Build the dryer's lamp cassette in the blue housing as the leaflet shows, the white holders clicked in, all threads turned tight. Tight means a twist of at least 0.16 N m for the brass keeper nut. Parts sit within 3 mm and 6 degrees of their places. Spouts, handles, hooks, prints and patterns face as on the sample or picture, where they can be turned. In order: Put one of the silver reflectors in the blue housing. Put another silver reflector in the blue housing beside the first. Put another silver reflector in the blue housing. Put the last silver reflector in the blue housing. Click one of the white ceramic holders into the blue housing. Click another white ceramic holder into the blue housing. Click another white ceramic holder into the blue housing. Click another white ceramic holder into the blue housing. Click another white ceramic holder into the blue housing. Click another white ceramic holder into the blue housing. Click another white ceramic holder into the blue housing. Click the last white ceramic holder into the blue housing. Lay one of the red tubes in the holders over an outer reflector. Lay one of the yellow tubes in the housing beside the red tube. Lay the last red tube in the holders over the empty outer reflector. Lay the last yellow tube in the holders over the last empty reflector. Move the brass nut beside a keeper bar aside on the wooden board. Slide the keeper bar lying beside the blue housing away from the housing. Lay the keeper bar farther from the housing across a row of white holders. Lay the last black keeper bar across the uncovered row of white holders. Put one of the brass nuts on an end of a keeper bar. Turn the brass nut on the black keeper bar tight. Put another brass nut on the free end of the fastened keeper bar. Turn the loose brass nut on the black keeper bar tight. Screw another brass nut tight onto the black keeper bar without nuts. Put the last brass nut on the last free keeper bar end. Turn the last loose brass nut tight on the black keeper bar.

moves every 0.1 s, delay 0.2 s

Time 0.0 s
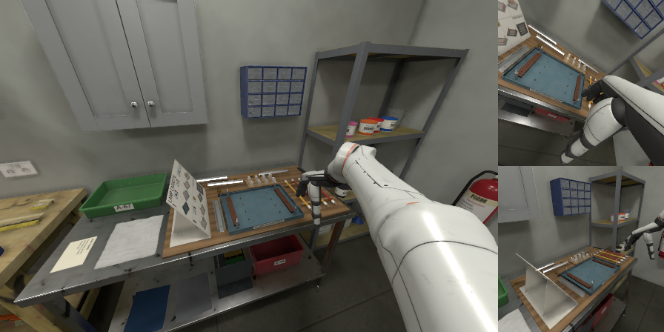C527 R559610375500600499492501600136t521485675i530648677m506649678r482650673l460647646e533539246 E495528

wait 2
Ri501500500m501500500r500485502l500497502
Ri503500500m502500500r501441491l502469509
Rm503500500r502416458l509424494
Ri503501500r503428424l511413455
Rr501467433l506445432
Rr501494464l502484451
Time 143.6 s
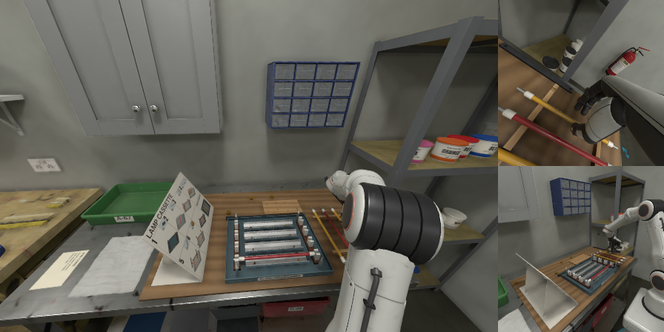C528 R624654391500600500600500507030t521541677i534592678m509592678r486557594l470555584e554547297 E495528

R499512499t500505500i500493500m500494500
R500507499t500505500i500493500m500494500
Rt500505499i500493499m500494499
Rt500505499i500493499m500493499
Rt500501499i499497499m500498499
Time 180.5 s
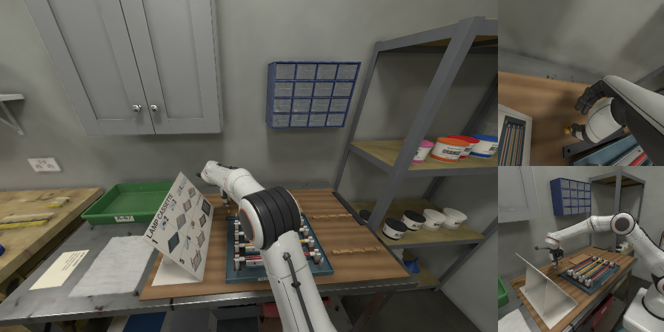C528 R479650432500600500551500586034t521539676i534594678m509594678r486557594l470555584e512559312 E495528

R501513500
R501513500
R501508499
R501506498
R500504497
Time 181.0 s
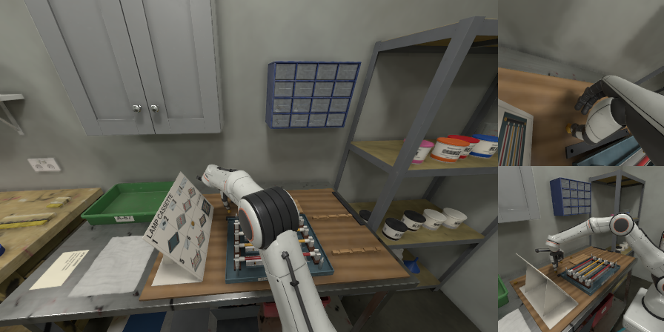C528 R479655432500600500551500586034t521539676i534594678m509594678r486557594l470555584e512560312 E495528

R499502495
R499500493
R499500493
R499499494
R499494495
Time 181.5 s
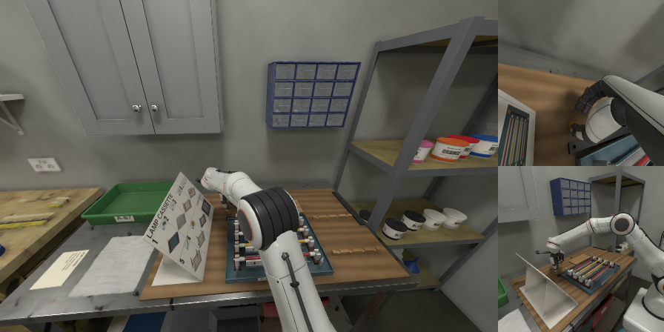C528 R478657430500600500551500586034t521539676i534594678m509594678r486557594l470555584e511559312 E495528

R499489495
R496487491
R493488488
R494492491
hold
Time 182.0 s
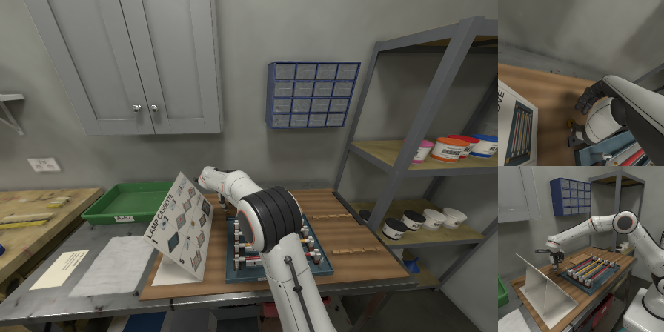C528 R476653426500600501551500586034t521539676i534594678m509594678r486557594l470555584e511557309 E495528

hold
hold
R501500499500504500500t500497500i500504500m500504500
R501502499500508500500t500496500
R500504500500512500500
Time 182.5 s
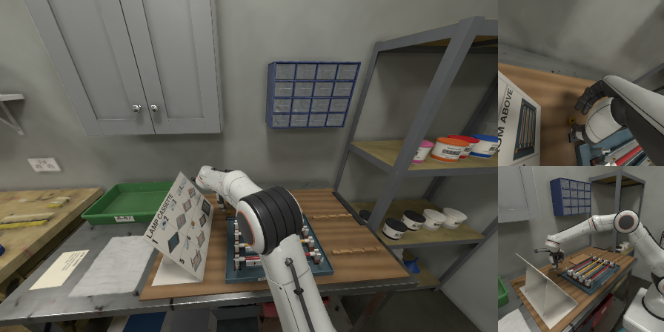C528 R475652425500600501553500585035t521538676i534595678m509595678r486557594l470555584e511557308 E495528

R501504500501515500500
R501504499501513499500
R501502499500509499500
R501501499500505500500
hold
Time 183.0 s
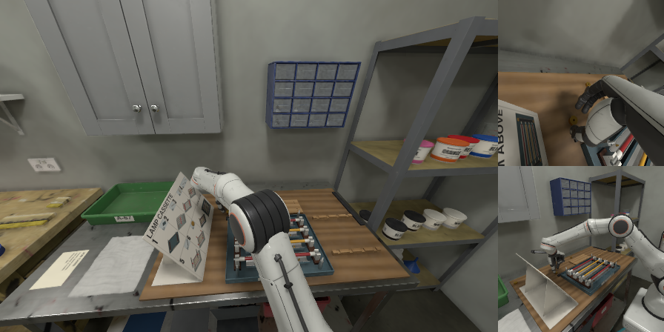C528 R475654425501600502570498571042t521535676i534598678m509598678r486557594l470555584e507561311 E495528

hold
hold
R501505500t500506500i500496500m500496500
R500511500
R501514499m500496500
R501512499t500504500i500496500m500496500
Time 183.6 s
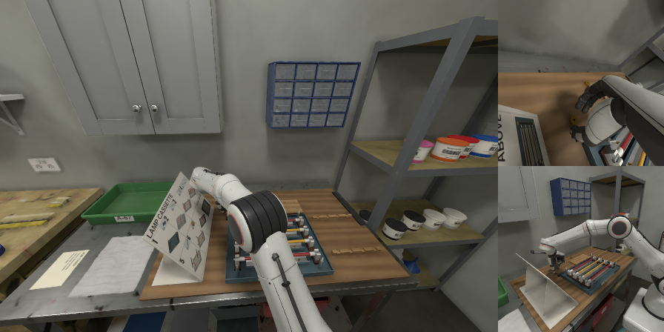C528 R475656425501600502572498569040t521536676i534597678m509597678r486557594l470555584e506563313 E495528

R501507499500500500500t500504500i500496500m500496500
Ri500496500m500496500
Rt500503500i500496500m500496500
R501499499t500504500i500496500m500496500
Ri500496500m500496500
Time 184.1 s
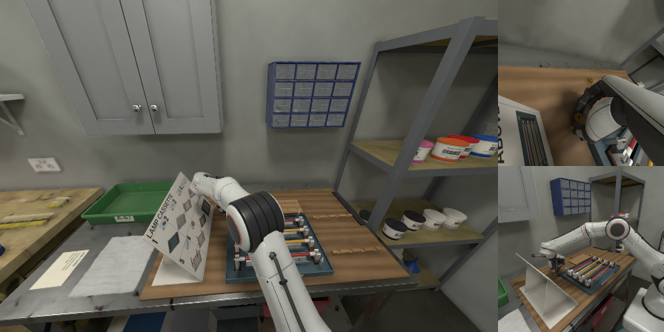C528 R475661425501600501572498569026t521543676i534590678m509590678r486557594l470555584e505564314 E495528

Rt500504500i500496500m500496500
Rt500499500i500496500m500501500
Rt500504499i500499500m500499500
Rt501509497i499498499m500497498r500500496l500501497
Rt501512497i499498499m500495498l501500496
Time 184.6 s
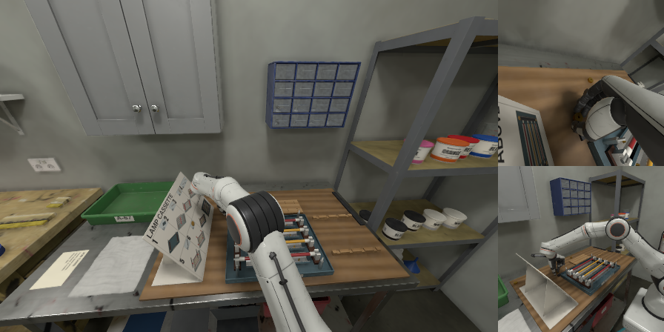C528 R475661425501600501572498570020t521545677i534585678m509587678r486557594l470555584e505564314 E495528

Rt501508498m500496499r500500496l501501496
Ri500496499m500496499r500500496l501501496
R501497500t500508498r500500496
R503490504500499500500m500495498r500501496l500501497
R506484510500498500500r500501496l500501497
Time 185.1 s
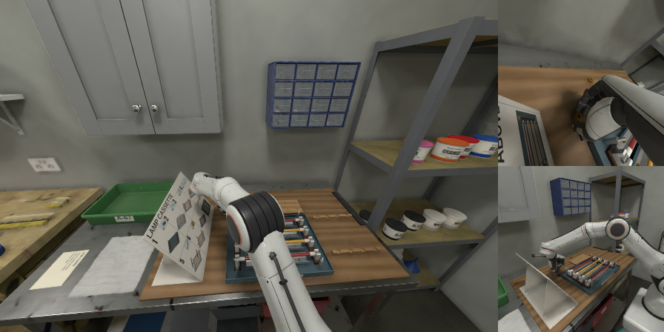C528 R475661425501600501572498570017t522548676i534586678m509587678r486557588l470557579e505564314 E495528

R511484523500495500500
R515490535500493500500t501508498r499501496l500501497
R518494541500492500500t501509498i499496499l500501497
R517497540501492501500t501510497i499495498r499501497
R514502532501493501500t501512497m499494497r500502498l500501498
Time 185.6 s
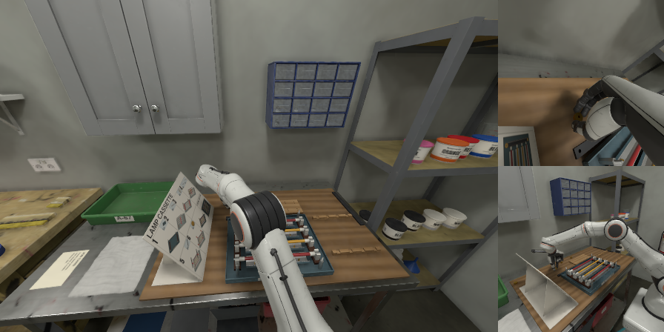C528 R480656438501600500566499575017t522548676i534586678m509587678r486558582l470558574e508569321 E495528

R510506522502495500500
R505504511502498500500t501511497r500502499
R502500502
R501499499
hold
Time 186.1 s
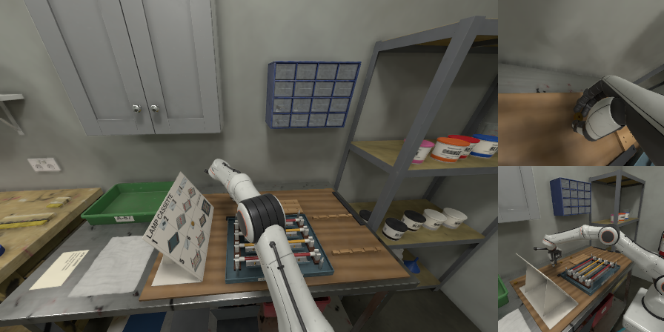C528 R485657450501600501559499581017t522548676i534586678m508586677r486561580l469560572e510575326 E495528

hold
R500503499
R500506499
R500508499
R501507499
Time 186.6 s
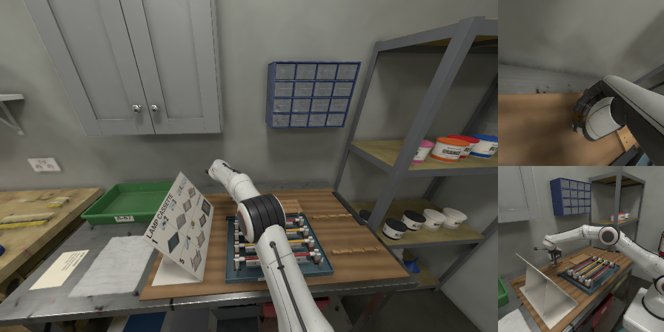C528 R485658450501600501559498581017t522548676i534586678m508586677r486561580l469560572e509575326 E495528

hold
hold
R501498499
hold
Rt501508498i499496499m500496499
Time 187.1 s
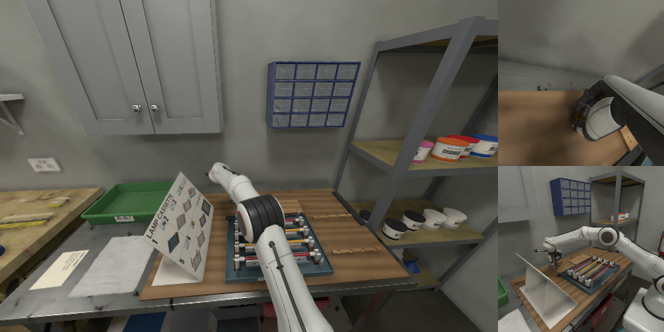C528 R485661450501600501559498581017t522548676i534585678m508586677r486561580l469560572e509575327 E495528

Rt500503500i500499500m500499500
R501498499t500499500i500501500m500501500
Rt500499500i500501500
R501498499t500498500i500502500m500502500
Rt500498500i500503500m500502500
Rt500494500i500506500m500506500r500499502l500499502
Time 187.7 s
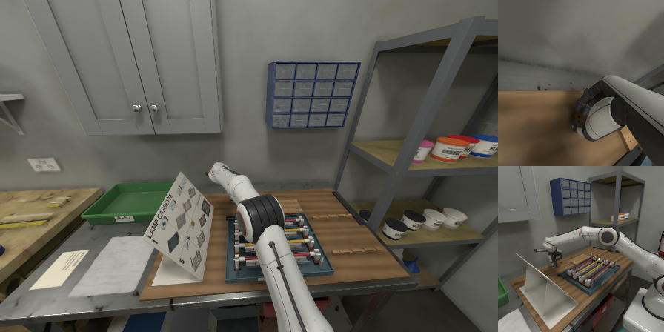C528 R485661450501600501559498581020t522546677i534587678m509588678r486561580l469560572e509575327 E495528

Rt500494500r500496505
Ri500504500r500497509l501497507
Rr500499506l501498504
R501497499r500500504l501498508
R501487498r500500503l501499506
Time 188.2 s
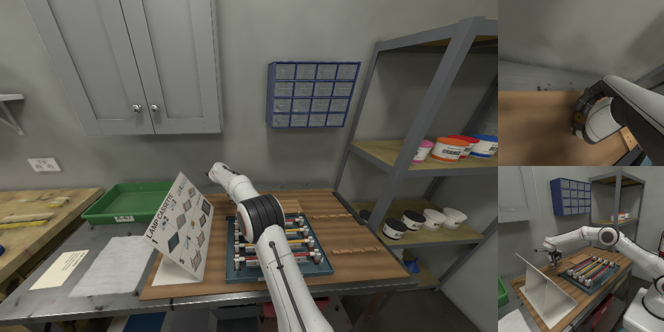C528 R485661450501600501559498581032t521540677i534593678m509594678r486557585l469558575e509575326 E495528

R500477493500498500500l501499506
R500477476500495500500r500500503
R500485459499492501500r500500503
R499490451499490501500r500500503
R499494451499490500500
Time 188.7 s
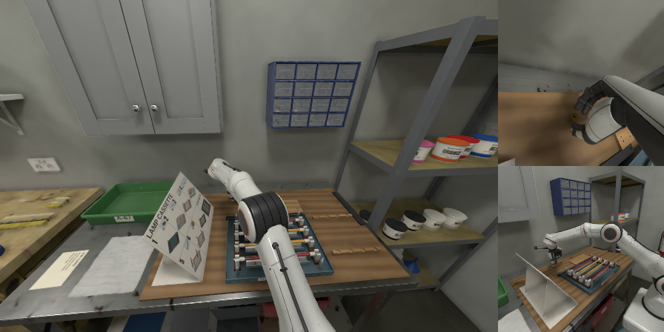C528 R484654446501600501556498583033t521539677i534594678m509594678r486557591l470555584e511569321 E495528

R499501460499491500500
R500506472498494500500
R501505485498497500500
hold
R501499499
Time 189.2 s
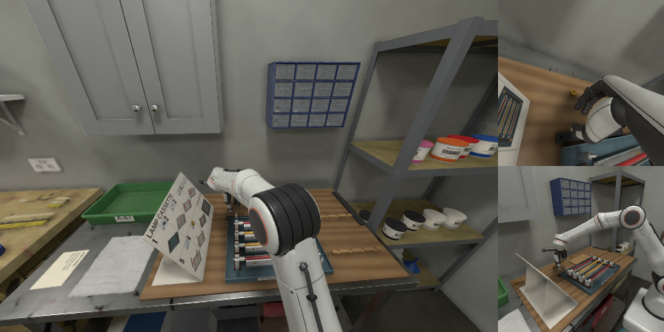C528 R483653424500600501541499591033t521539677i534594678m509594678r486557594l470555585e517552304 E495528

hold
R501500499
R501506499
R501513498
R501515498
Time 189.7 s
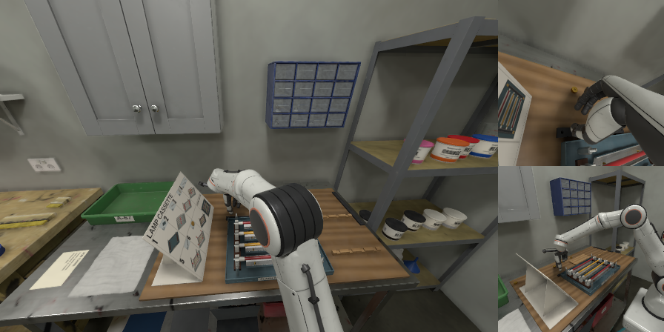C528 R483654422500600500540500591033t521539677i534594678m509594678r486557594l470555585e517552303 E495528

R500511499
R497505499
R493501499
R488501500t501499500
R484501500
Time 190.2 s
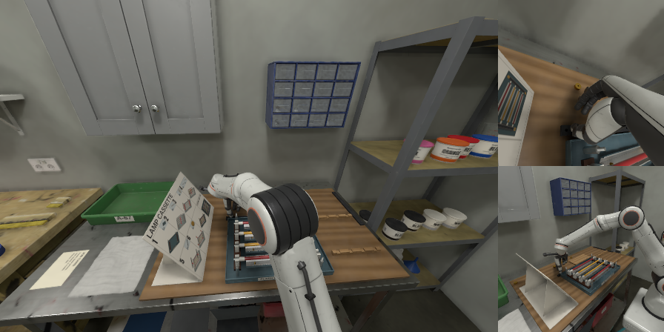C528 R482659422500600500540500592033t521540677i534594678m509594678r486557594l470555585e516553305 E495528

R481501500t501498500
R481501502
R483501507
R487500512t503497501
R492500517
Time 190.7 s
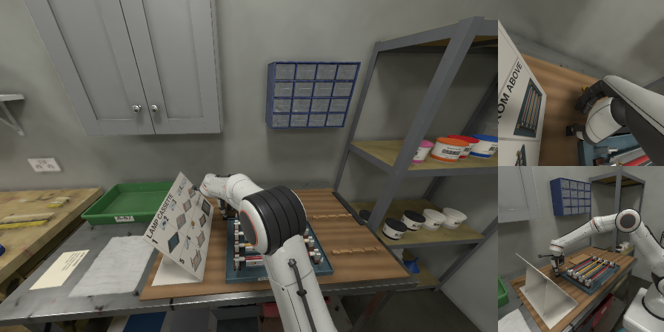C528 R474660423500600500540500591033t520540676i534594678m509594678r486557594l470555585e512556307 E495528

R497500520t504499501
R500501522
R500501523t503502500
R501501523
R501501523t502504499
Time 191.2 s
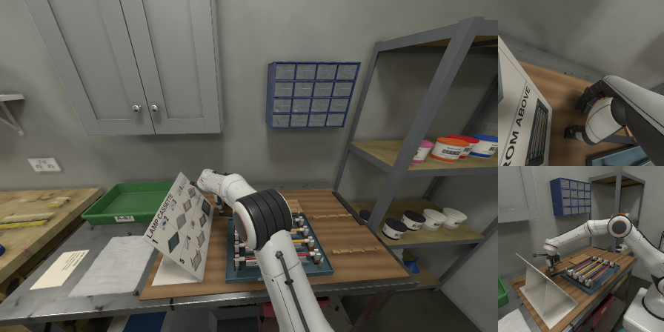C528 R470660433500600499540501592037t521535677i534594678m509594678r486557594l470555585e508563315 E495528

R501501523t502504499
R501500523t502504499
R501496520t501504499
R501491515t501503500
R501482509t500501500
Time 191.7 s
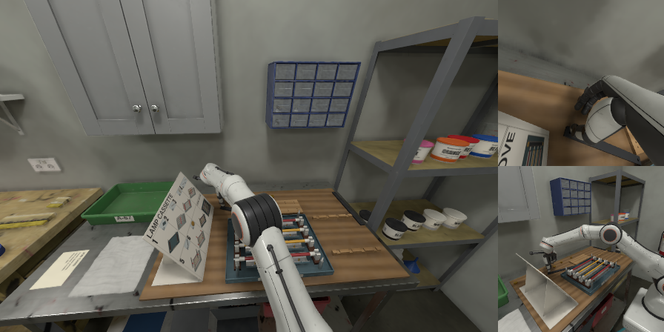C528 R469660446500600499540501591035t522538677i534594678m509594678r486557594l470555585e506573323 E495528

R501478502t499499500
R501484499t498498500
hold
hold
Rm499497500
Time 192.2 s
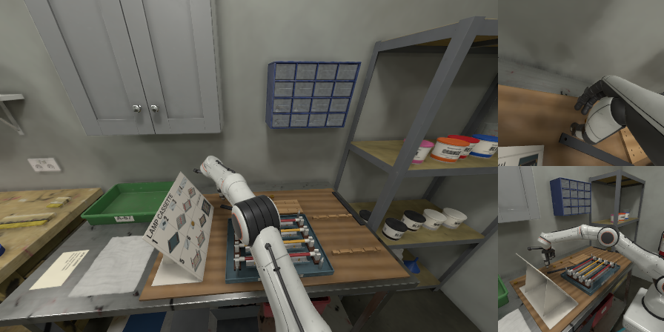C528 R469652450500600500540500591033t522539676i534594678m509594678r486557594l470555585e506575325 E495528

Rm499494498
Rm499494498
Rm499494497
Rm499494497
Rm499494497
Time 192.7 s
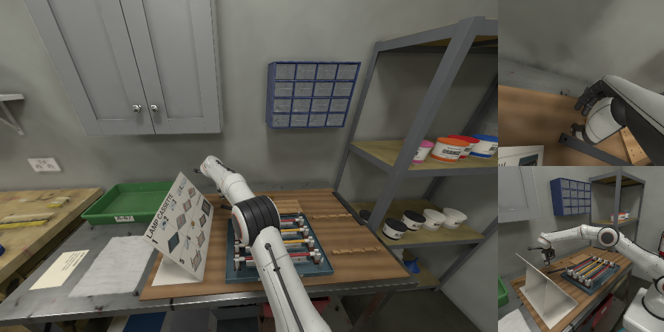C528 R469653450500600500540500591031t521539676i534594678m508589676r486557594l470555585e506575325 E495528

Rm500494497
Rm500494497
Rm500494497
Rm500495497
Rm500495497
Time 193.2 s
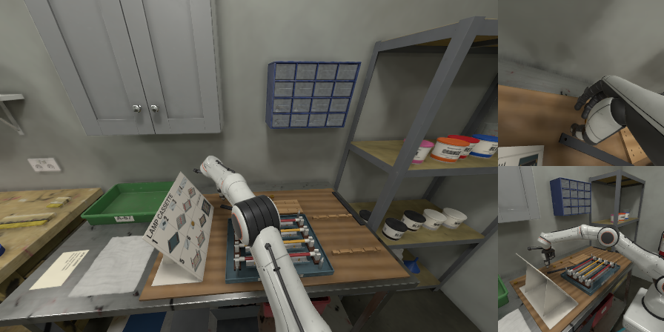C528 R469653450500600500540500591027t521539676i534594678m507580672r486557594l470555585e506575325 E495528

Rm500495497
Ri500501500m500495497
Rt500494501i499508502m500495495
Rt499478503i496526504m501488480
Rt500464503i496542502m502487459
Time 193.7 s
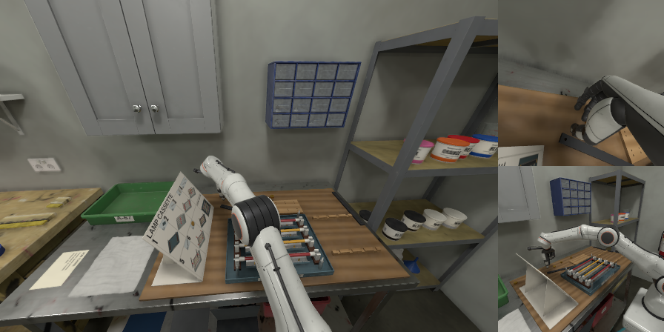C528 R469653450500600500540500591023t521539676i534594678m507571666r486557594l470555585e506575325 E495528

Rt500454498i492543497m502494449
Rt501466495i492528494m501500465
Ri492512496
Rt500493498m500502494
Rm500502495
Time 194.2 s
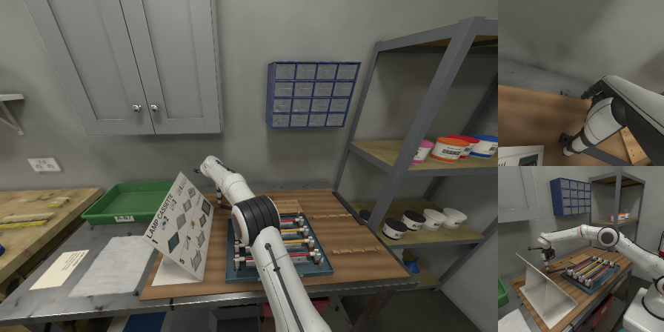C528 R469653450500600500540500591089t521491677i526643678m509559612r486557594l470555585e506575325 E495528

hold
Rm500501499
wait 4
R504499499t500505501i500499500
R515499498500502500500t500511501i500494501
R528499498500505501500t500515501i500489501
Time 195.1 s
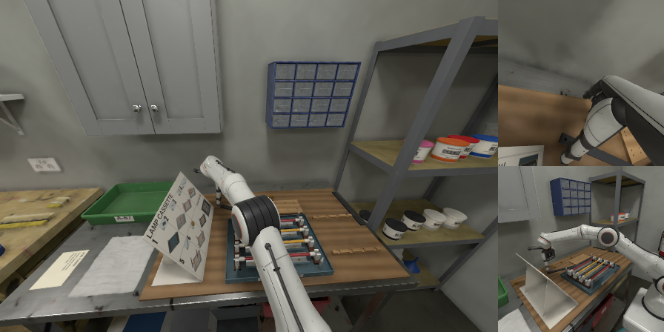C528 R469653450500600500540500591099t521484675i521647677m509562606r486557594l470555585e506575325 E495528

R541499497500507501500t500514501i500492500
R550500496500509500500t500513500i500493498
R553500496500509500500t500513500i500493499
R554500496500509500500t500512500i500490500
R554500496500509499500t500512500i500487500
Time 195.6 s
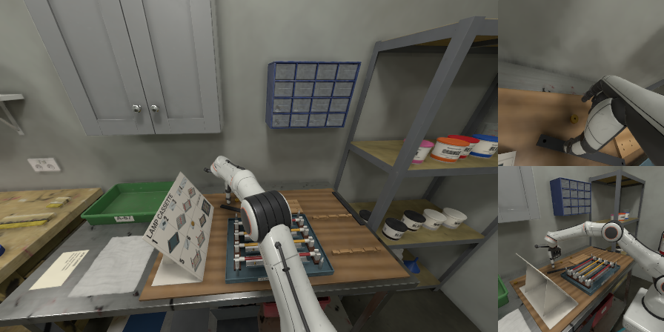C528 R489653449499600500551500586070t521505677i522631678m509562606r486557594l470555585e515567322 E495528

R553501496500509499500t500510498i500488500
R554501496499510499500t500509495i500489497
R553500496499510499500t500509489i500488487
R554500496500509499500t501509484i501488481
R554500496500509500500t501505489i502489482
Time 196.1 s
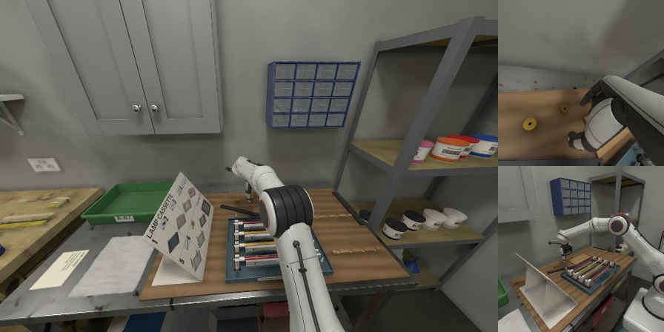C528 R515654447499600500564500577046t521521675i522615677m509562606r486557594l470555585e523563321 E495528

R553500496500509500500t501503491i501497491
R553501496500510499500t501505494i501497497
R553501496500510499500t501505496
R554501496500509499500t502503498
R553500496500509499500t501501499i500499500
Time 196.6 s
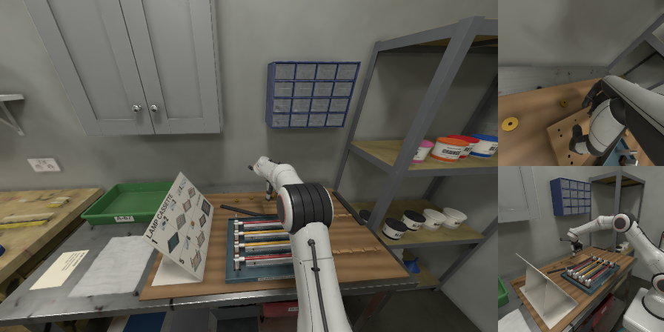C528 R544655445499600500577501564029t523531657i523601657m509562606r486557594l470555585e532561320 E495528

R552500496500509499500t500501499
R554501495500509499500
R553501496500509499500
R553499496500510499500
R552500496500510499500
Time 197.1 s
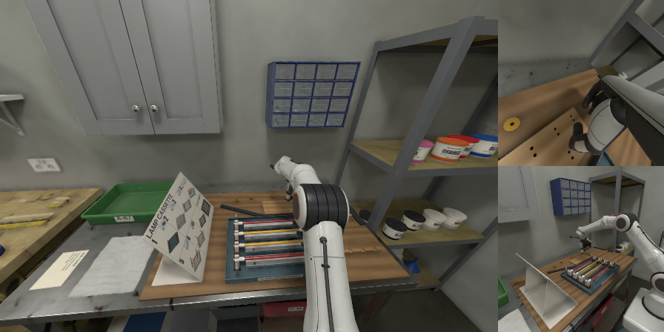C528 R574656443499600500587501550024t524535655i524599656m509562606r486557594l470555585e542563322 E495528

R552501496500509499500
R552500496500509499500
R554500496500509499500
R553500496500509499500
R552501496500509499500
